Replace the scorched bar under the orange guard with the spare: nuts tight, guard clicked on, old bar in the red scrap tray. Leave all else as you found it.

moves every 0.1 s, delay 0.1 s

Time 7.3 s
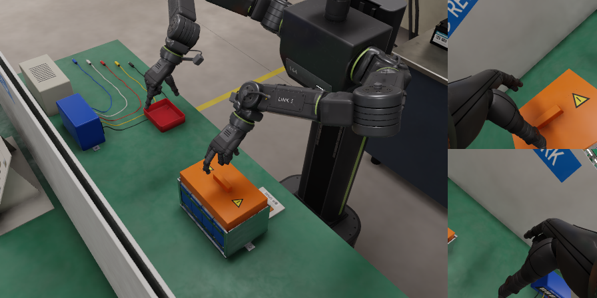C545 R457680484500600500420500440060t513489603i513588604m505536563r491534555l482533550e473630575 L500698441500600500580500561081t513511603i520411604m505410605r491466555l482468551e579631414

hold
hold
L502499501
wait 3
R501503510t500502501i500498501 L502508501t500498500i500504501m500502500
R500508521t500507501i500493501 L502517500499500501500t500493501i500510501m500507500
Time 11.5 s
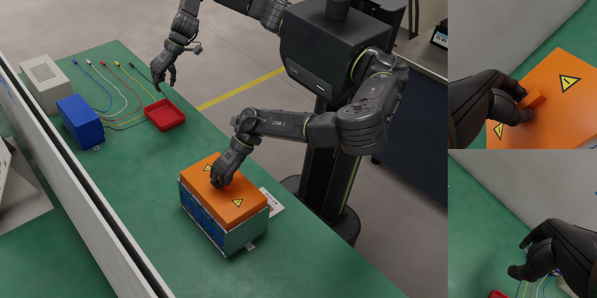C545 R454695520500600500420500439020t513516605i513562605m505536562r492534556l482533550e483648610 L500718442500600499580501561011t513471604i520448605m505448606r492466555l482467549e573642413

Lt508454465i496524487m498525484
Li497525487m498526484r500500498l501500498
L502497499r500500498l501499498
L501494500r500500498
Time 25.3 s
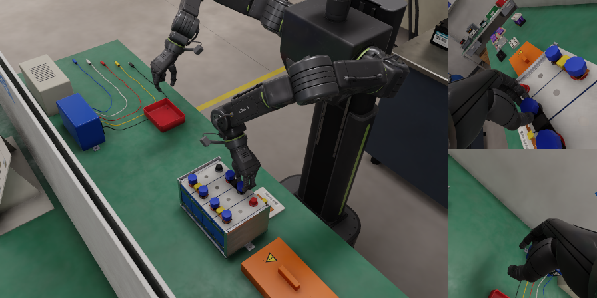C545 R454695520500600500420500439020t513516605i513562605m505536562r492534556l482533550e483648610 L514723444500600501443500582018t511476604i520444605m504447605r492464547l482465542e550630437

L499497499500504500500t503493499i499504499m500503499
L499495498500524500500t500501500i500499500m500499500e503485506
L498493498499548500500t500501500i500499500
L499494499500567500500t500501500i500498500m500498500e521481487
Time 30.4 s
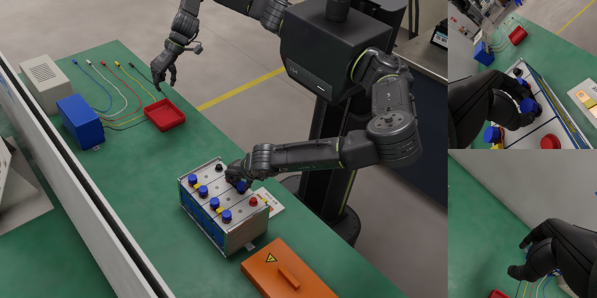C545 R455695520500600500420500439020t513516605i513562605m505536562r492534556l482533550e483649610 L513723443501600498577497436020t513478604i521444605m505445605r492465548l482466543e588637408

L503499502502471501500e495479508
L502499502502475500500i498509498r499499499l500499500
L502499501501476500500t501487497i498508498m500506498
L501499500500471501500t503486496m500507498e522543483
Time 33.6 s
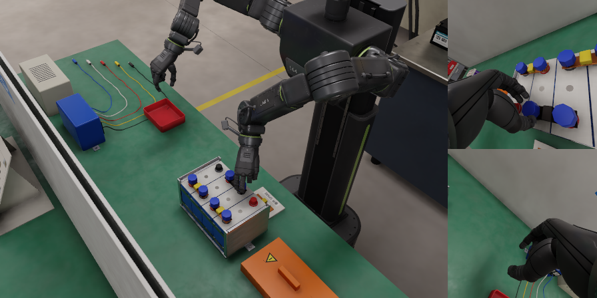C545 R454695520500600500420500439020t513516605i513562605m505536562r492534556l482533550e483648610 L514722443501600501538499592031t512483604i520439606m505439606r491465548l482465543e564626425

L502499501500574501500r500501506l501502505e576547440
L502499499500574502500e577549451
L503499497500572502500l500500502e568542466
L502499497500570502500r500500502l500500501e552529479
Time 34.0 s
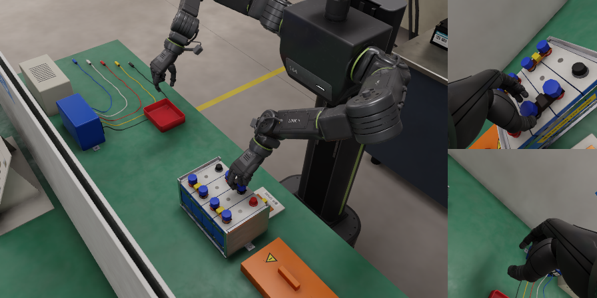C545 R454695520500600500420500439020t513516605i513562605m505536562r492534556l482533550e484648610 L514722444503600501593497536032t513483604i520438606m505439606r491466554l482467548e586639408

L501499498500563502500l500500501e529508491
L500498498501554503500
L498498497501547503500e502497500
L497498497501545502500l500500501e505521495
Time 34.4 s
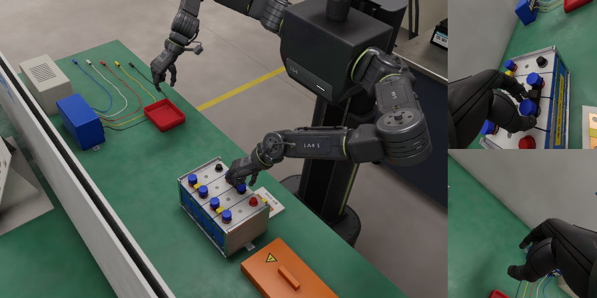C545 R454695520500600500420500439020t513516605i513562605m505536562r491534556l482533550e483648610 L515722444503600499595497469032t513483604i520438606m505439606r491466555l482467549e593640406

L498498498501550502500
L500499499501558501500
L501498501502566501500
L501498502503571501500
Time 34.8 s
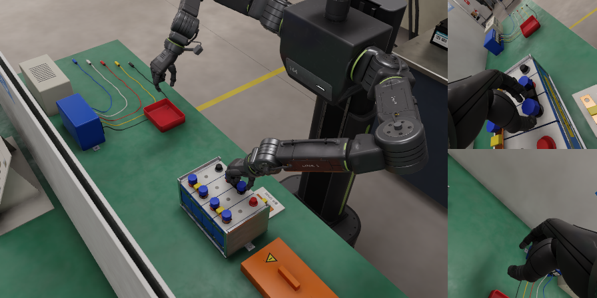C545 R454695520500600500420500439020t513516605i513562605m505536562r492534556l482533550e483648610 L514722442502600498566497425032t513483604i520438606m505439606r491466555l482467550e592652405

L501499503503574501500e454524513
L501500503502575501500e443507519
Re499499498 L501502503502575500500e435486528
L501503502501571500500e428461539
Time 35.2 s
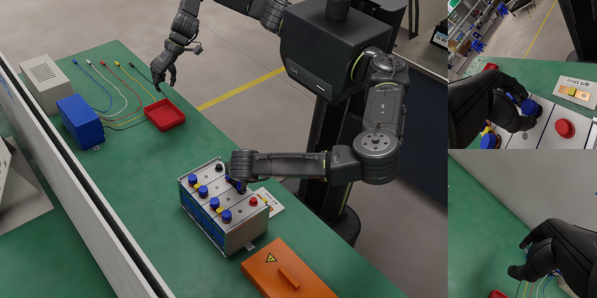C545 R454695520500600500420500439020t513516605i513562605m505536562r492534556l482533550e483648610 L514722443500600499492499400032t513483604i520438606m505439606r491466555l482467550e576657410

L500502500500552500500e445459535
L500500498499530500500
hold
hold
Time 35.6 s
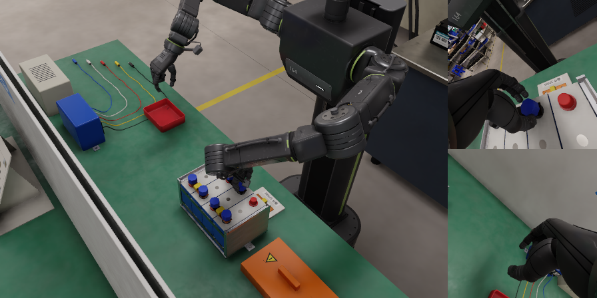C545 R454695520500600500420500439020t513516605i513562605m505536562r492534556l482533550e483648610 L513723444500600501442500418032t513483604i520438606m505439606r491466555l482467550e563647418

hold
hold
Lt500498500i500505499m500504499
Lt500495500i500507499m500506499
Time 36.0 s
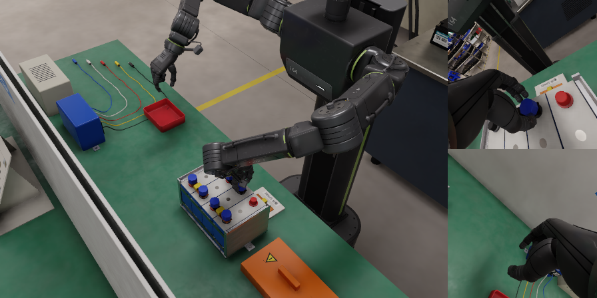C545 R454695520500600500420500439020t513516605i513562605m505536562r492534556l482533550e483648610 L513723443500600500440500420032t513483604i520438606m505439606r491466555l482467550e563646419

Li500506500m500505500
Lt500496500i500502500m500504500
Lt500496500i500499500m500504500
Lt501500500i500502500m500501500
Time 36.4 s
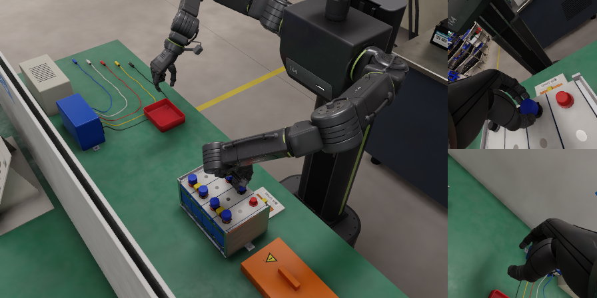C545 R454695520500600500420500439020t513516605i513562605m505536562r492534556l482533550e483648610 L513723443500600500441500420023t513479605i520443606m505444606r491466555l482467550e563646419

Lt501495499i499505499m500503499l501500499
Lt501490497i499508498m500505498r500500497l501500498
L502499499500496500500
L502500499500476500500t501490497i499508498m500506498l501500498
L502500499500452500500r500500498l501500498e536510476
L502500500500433500500t502488497r500500498e557517467
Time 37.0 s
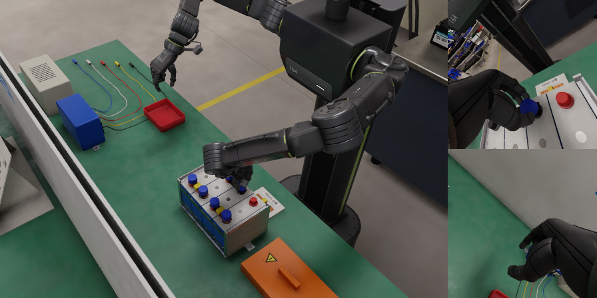C545 R454695520500600500420500439020t513516605i513562605m505536562r492534556l482533550e483648610 L513723443500600500451500413020t512477604i520444605m506445605r491466553l483467548e567647416

L502499499500423501500t502486497i499508498m499507498r500500498l500500498e566515467
L501499499500419501500t503485496i499508498r500500498l500500498
L501499499501421501500r500500498
L501498500502435502500i499509498m500507497r500499498l500500498e538484491
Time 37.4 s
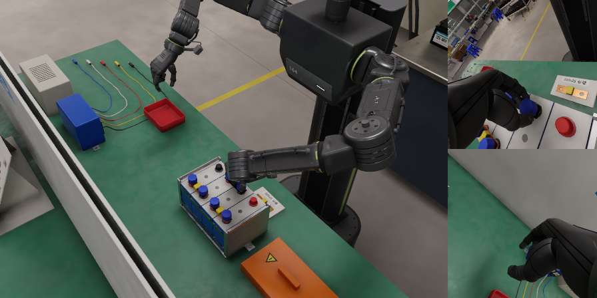C545 R454695520500600500420500439020t513516605i513562605m505536562r492534556l482533550e484648610 L514723443501600498529497404019t511477604i520445605m505445605r492466550l482467545e585648407

L501498500502452502500t504487497r500499498
L501498501502465502500
L501499501501472501500
L501499501500474501500
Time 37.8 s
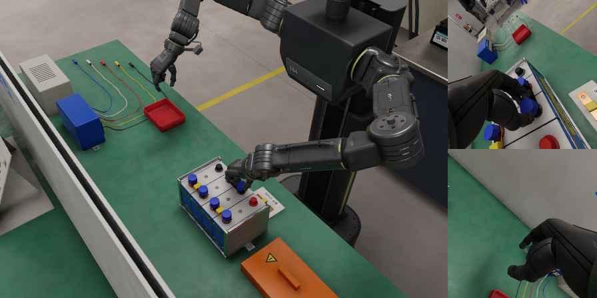C545 R454695520500600500420500439020t513516605i513562605m505536562r491534556l482533550e483648610 L513723443501600499574499433019t512477604i521445606m505446605r492466548l482467544e590641407

L501499500500475501500e481457518
L502499500500476500500t504486496r500499499l500499499e484466515
L502499502501476500500
L502499502501475500500
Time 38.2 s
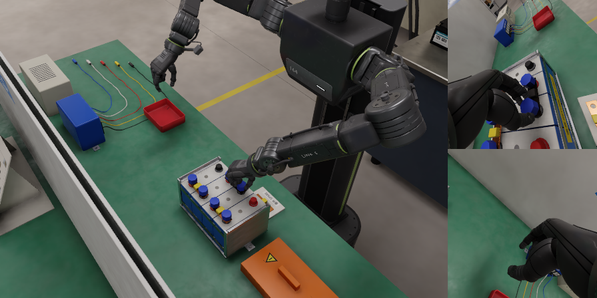C545 R454695520500600500420500439020t513516605i513562605m505536562r492534556l482533550e483648610 L513723443501600499589499455019t512477604i521445606m505446605r492465548l482466543e586631411

L501499501501474501500
L501499500500474501500e521542484
L501499500499473501500
L501499500499471501500t506485496r500499499l500499500
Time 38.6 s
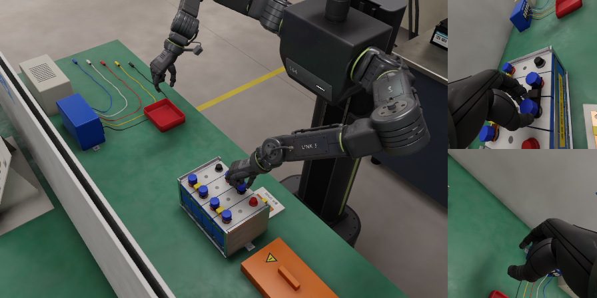C545 R454695520500600500420500439020t513516605i513562605m505536562r491534556l482533550e484648610 L514723443501600500598499480019t511477604i521445606m505446605r492465547l482466543e592641406

L501499500500457500500
L501499500500440500500e479525501
L501499500500427501500e457514510
L500499501499421501500e436493522
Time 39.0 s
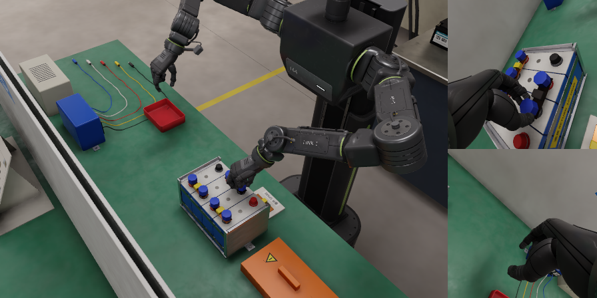C545 R455695520500600500420500439020t513516605i513562605m505536562r492534556l482533550e483648610 L514723443502600501596498527019t512477604i521445606m505446605r492464547l482465543e588649406

L500499502499419501500e422469538
L500499501498418501500e417451554
L500498501497418500500t507485496i498509497m500506498e422448565
L501498500497417499500e433457567
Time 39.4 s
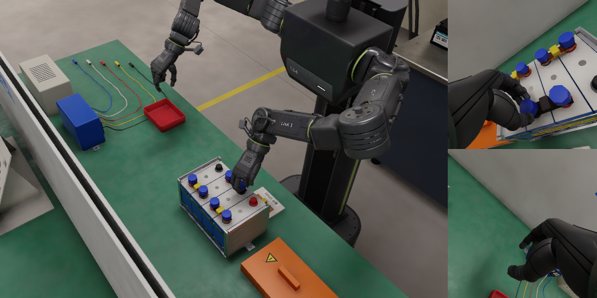C545 R455695520500600500420500439020t513516605i513562605m505536562r492534556l482533550e483648610 L514723443501600503541497591019t511477604i521445606m505446605r492464547l482465543e565637419

L501498500497417499500e445466567
L500498500498421499500e457478558
L499498501499442500500
L499498501499465501500e485495523
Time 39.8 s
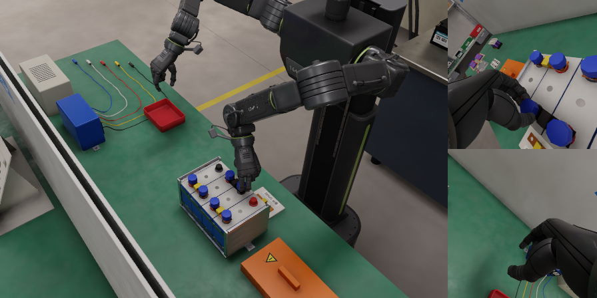C545 R454695521500600500420500439020t513516605i513562605m505536562r492534556l482533550e483648610 L514723443501600501458500591019t513478604i520446605m505447605r492464547l482465543e550628437

hold
L500499500500494500500
hold
hold
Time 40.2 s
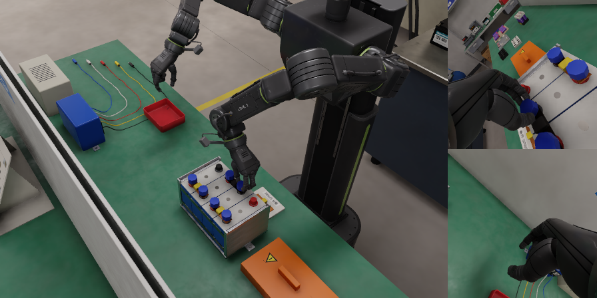C545 R455695520500600500420500439020t513516605i513562605m505536562r492534556l482533550e483648610 L514723443499600500440500580019t512478604i520445605m505446605r492464547l482465543e549628440

L500498500t505488497i499507498m500504499
L500497500501504500500t502496499i500502499m500501499
L500495499501525500500t500501500i500499500m500499500
L500494499500548500500t500501500i500499500m500499500
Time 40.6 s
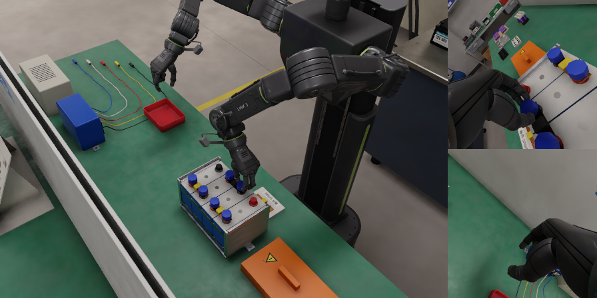C545 R454695520500600500420500439020t513516605i513562605m505536562r492534556l482533550e483648610 L514723443499600500445500584022t512479604i520444605m505445605r492464547l482465543e549627440

L501495500500567499500t500502500i500498500m500499500e523486481
L502496502500577499500t500501500i500497500m500498500e534498462
L502498502500580499500t500504500i500495500m500495500r500501501l500500501e543506451
L502499502501581500500m500495500e556519440
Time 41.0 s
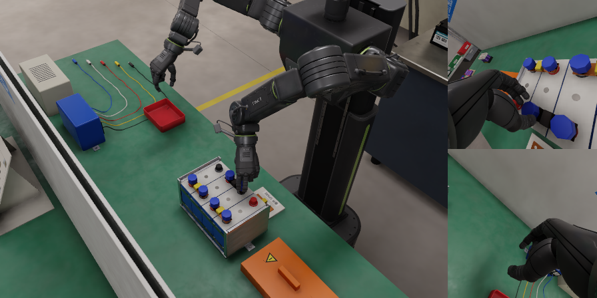C545 R454695520500600500420500439020t513516605i513562605m505536562r491534556l482533550e483648610 L513721443501600500518500598028t512482605i520441605m505442605r492464547l481465543e558624431

L502500503501582500500t500502500r500501504l501502504e569535434
L502499503501582501500r500501503l501503504e583548433
L502499500500581502500t501499500r500501506l501501505e586555443
L503499497499579502500l500500503e577550459
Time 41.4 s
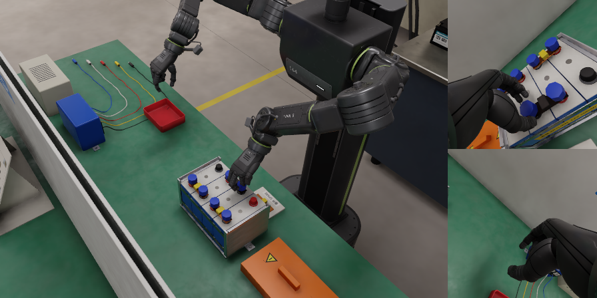C545 R454695520500600500420500439020t513516605i513562605m505536562r492534556l482533550e483649610 L513722444503600502588496548032t512484605i520439605m505439605r492466551l482467547e580636411

L503499496499569503500r500501504l500500502e555532477
L501498497500557503500r500500502l500500501e530508491
L500498498501547503500l500500501
L499498498501542502500e496481505
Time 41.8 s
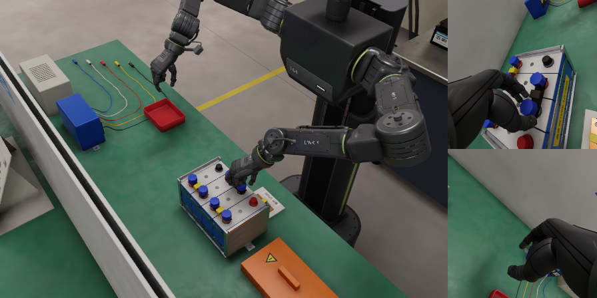C545 R455695520500600500420500439020t513516605i513562605m505536562r492534556l482533550e483649610 L514722444502600500598498481032t513483605i520439605m505439605r492466555l482467549e593641406

L498498498500540502500e498501500
L498498498500540502500e504528494
L499498499500542501500e507546491
L502499500501546501500
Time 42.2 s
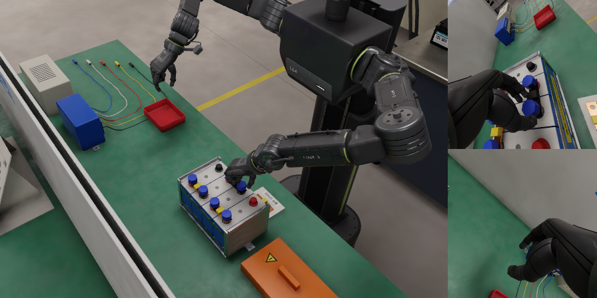C545 R454695520500600500420500439020t513516605i513562605m505536562r492534556l482533550e483648610 L513721443502600498581498442032t513483605i520439605m505439605r492466555l482467550e593645405

L502499500502556500500
L502499501502567500500e468532506
L501500502502576500500e452521513
Re499499498 L501500503502580501500e439506521
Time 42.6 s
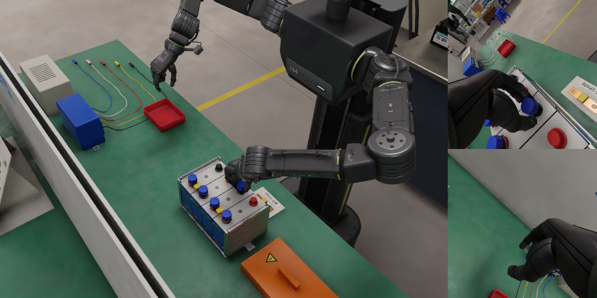C545 R454695520500600500420500439020t513516605i513562605m505536562r492534556l482533550e483648610 L514722442501600498528498404032t513483605i520439605m505439605r492466555l482467550e586656406

L501502503502581500500e432488529
L501503503502576500500e426463540
L500501501500556500500e442459537
L500499498
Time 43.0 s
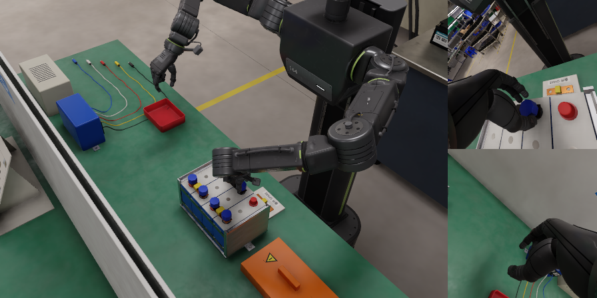C545 R454695520500600500420500439020t513516605i513562605m505536562r492534556l482533550e483648610 L514723444500600501450501413032t513483605i520439605m505439605r492466555l482467550e566650416

hold
hold
hold
hold
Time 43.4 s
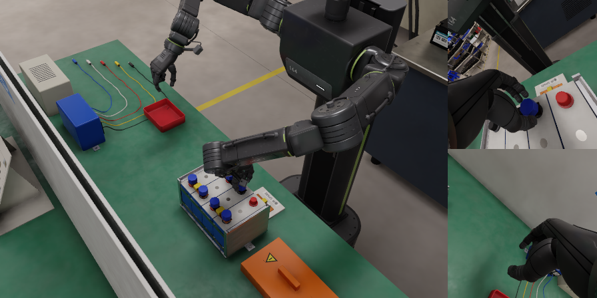C545 R454695520500600500420500439020t513516605i513562605m505536562r492534556l482533550e483648610 L514723443500600500440500420032t513483605i520439605m505439605r492466555l482467550e563646419

Lt500497500i500503500m500503500
L501499501500500500500t500494500i500505500m500505500
Li500505500m500505500
Lt500495500i500505500m500505500
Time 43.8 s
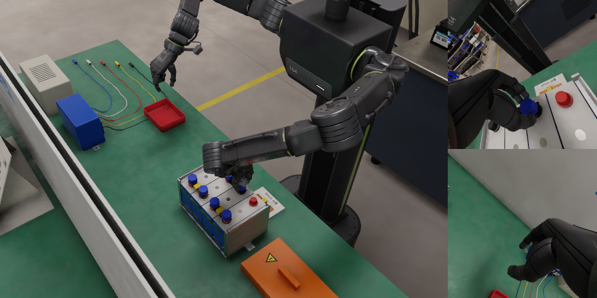C545 R454695520500600500420500439020t513516605i513562605m505536562r492534556l482533550e483648610 L513723443500600499440499420024t513479605i520443605m505443605r492466555l482467550e562646419

Lt499500500m500505500
Lt500497499i499502499m500501499
Lt500491497i499504498m500503498r500500499l500500499
L501500499t501484495i499506498m500505497r500500497l501500498
L501500499500497500500t501484495i499507498m500507497
L502499500500478500500t501486496l501500498
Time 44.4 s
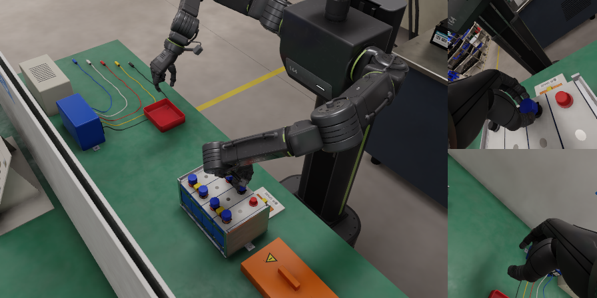C545 R454695520500600500420500439020t513516605i513562605m505536562r491534556l482533550e483648610 L513723443500600500441500419020t513477604i520444605m505444605r492466553l482467548e563646419

L502500500500456500500i499508498r500500498l500500498e533508478
L502500500500438500500r500500498e551516469
L502499500500430501500r500500498l500500498e560518468
L502499500501427501500
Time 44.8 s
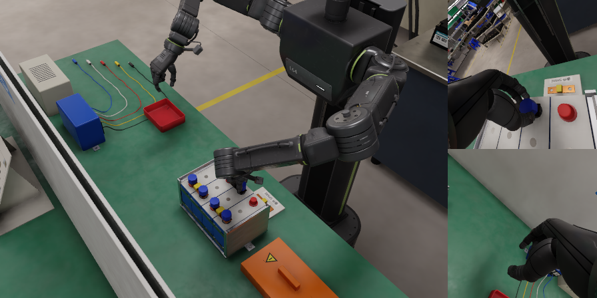C545 R454695520500600500420500439020t513516605i513562605m505536562r492534556l482533550e484649610 L514723443501600498491498400020t512477604i520445605m505444604r492466551l482467546e575649411

L501499500501427501500r499500498l500499498
L501499499501429501500e545487488
L500499500501432502500e527473497
L500499500501442502500r500499498l500499499
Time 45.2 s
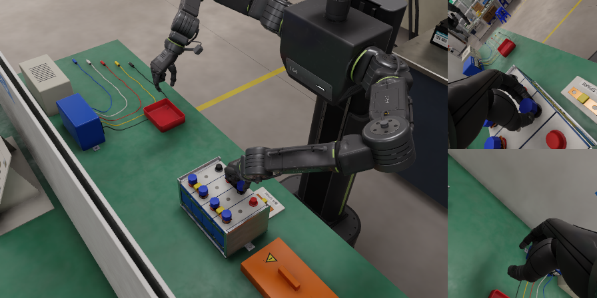C545 R454695520500600500420500439020t513516605i513562605m505536562r492534556l482533550e483648610 L514723443502600498564497423020t513477604i521444605m505444605r491466549l482466544e590646406

L500499501501455503500e490449515
L501499500502466502500e483453518
L502499501502473501500e494478508
L502499502501475500500
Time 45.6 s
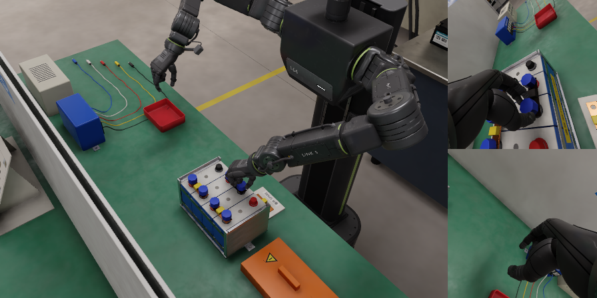C545 R454695520500600500420500439020t513516605i513562605m505536562r491534556l482533550e483648610 L514723443501600500591499458020t513478604i521445605m506445604r492465547l482465543e588632410

L501499501500473500500e519533486
L501499500500461500500t503485496r500499499l500500499
L501499499499446501500
L500498499499433501500t506486496i499505499
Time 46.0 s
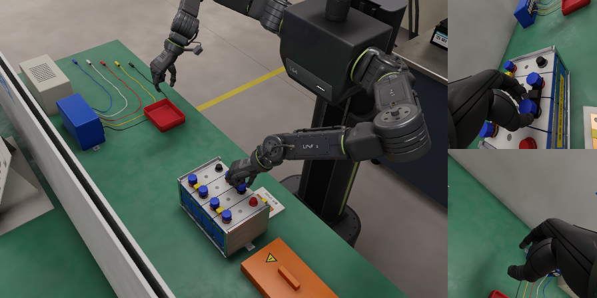C545 R454695520500600500420500439020t513516605i513562605m505536562r492534556l482533550e483648610 L514723443503600501600498494020t511477604i520445605m505443605r492465547l482465543e592643406

L500498499499427502500e466526506
L500498500499425502500e448504515
L500499500499425502500e433480528
L500499500498425501500e423461543
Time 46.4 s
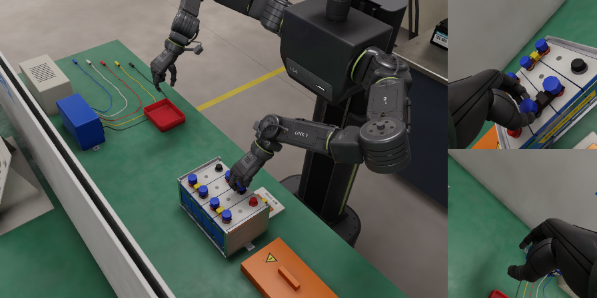C545 R455695520500600500420500439020t513516605i513562605m505536562r492534556l482533550e483649610 L514723443501600503574498567020t513477604i520445605m505444604r492464547l481465542e580647409

L500498500498425500500e423449557
L501498499497425499500e431452562
L501498499497425499500e443463561
L501498499498425499500e454476555
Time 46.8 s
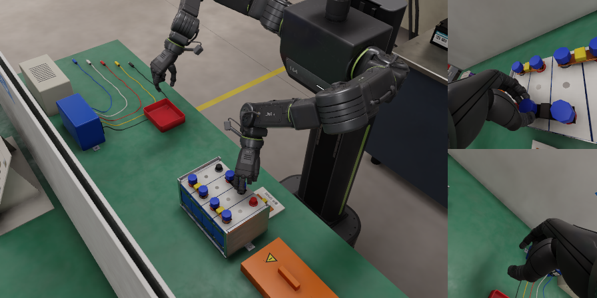C545 R454695520500600500420500439020t513516605i513562605m505536562r492534556l482533550e483648610 L514723443500600502504498600020t514477604i520445605m505444604r492464547l481465542e559633426

L501498500498427499500e464486546
L500498500499445500500e476493532
L500498500499467500500
L501498500500485500500
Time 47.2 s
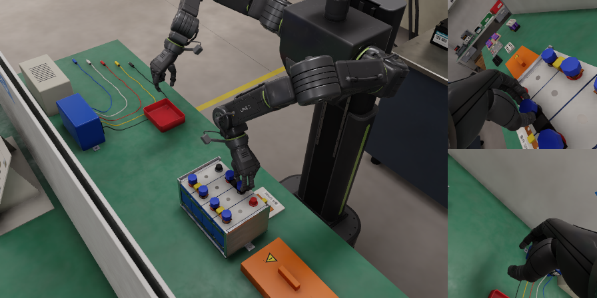C545 R454695520500600500420500439020t513516605i513562605m505536562r492534556l482533550e483648610 L514723443499600500443499582020t513477604i520445605m505444605r492464547l481465542e550629437

L501498500
hold
Lt502486496i499506498r500499500
Lt501489497i499505498m500505498
L501498500t501496499i500502499m500502499r499500500e498498504
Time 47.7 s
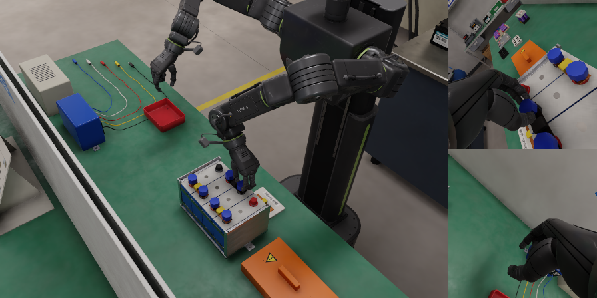C545 R454695520500600500420500439020t513516605i513562605m505536562r492534556l482533550e483648610 L514723443499600500439499579020t513477604i520445605m505444605r492464547l481465542e550629438

L501497500500502499500t500501500i500499500m500499500r500501500e498494507
L501495500500520500500i500499500m500499500e502487507
L501494500500542500500t500502500i500498500m500498500e508479504
L502495500500560500500t500502500i500497500m500498500e516480494
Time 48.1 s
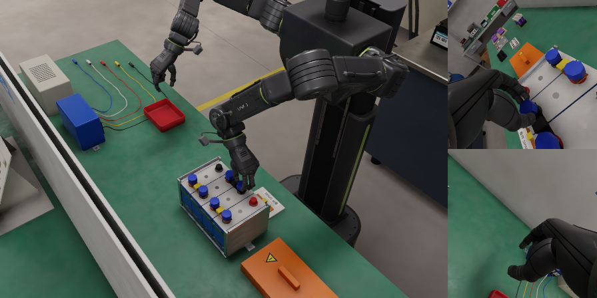C545 R454695520500600500420500439020t513516605i513562605m505536562r492534556l482533550e483648610 L513722443499600500453499588023t513479604i520444605m505442605r492465547l481465542e550626439

L503497501500570499500t500504500i500496500m500497500e527493472
L503498501500573499500m500498500e535502460
L502499501500574500500t500502500i500497500r500500501l500500501e542507454
L501499501500574501500m500499500r500501503l500501502e553518446
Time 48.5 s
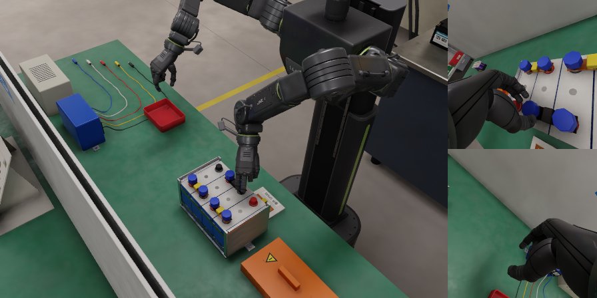C545 R454695520500600500420500439020t513516605i513562605m505536562r492534556l482533550e483648610 L514721443501600501528499596030t513482604i520440605m505440605r492465547l481465543e560624430

L502500502500574501500r500501506l501502505e565532440
L502499502500574501500l501501503e575544440
L502499499500573501500e577547449
L503499497500573501500r500500502l500500501e571542462
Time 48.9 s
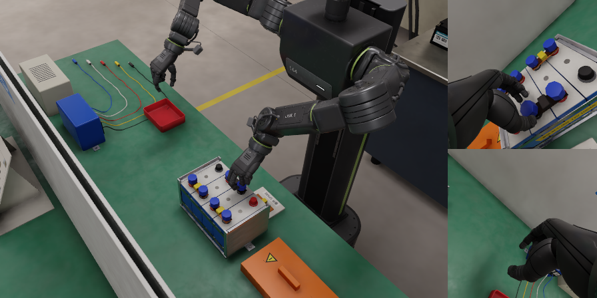C545 R454695520500600500420500439020t513516605i513562605m505536562r492534556l482533550e483648610 L514721444502600501589497546031t513483604i520439605m505439605r492466552l482467546e580634412

L502500497500573502500r500500502e552523478
L501499498501564503500l500500501
L499498498501553503500r500500502l500500501e503483504
L497497497501543503500l500500501e497491503
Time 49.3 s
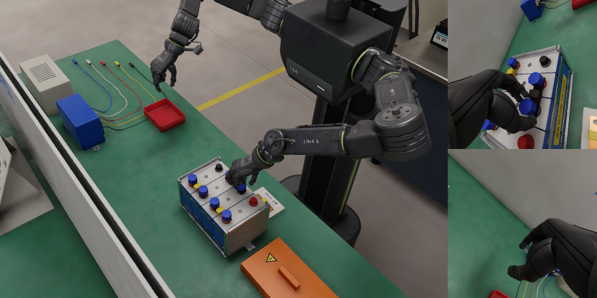C545 R455695520500600500420500439020t513516605i513562605m505536562r492534556l482533550e483648610 L515722444503600500597497475031t513483604i520438605m505438605r492466554l482467548e592637407

L497497497501539502500l500500501e506519494
L498498498500545502500l500500501e508549489
L501499499501556501500l501500502
L502499500502566501500
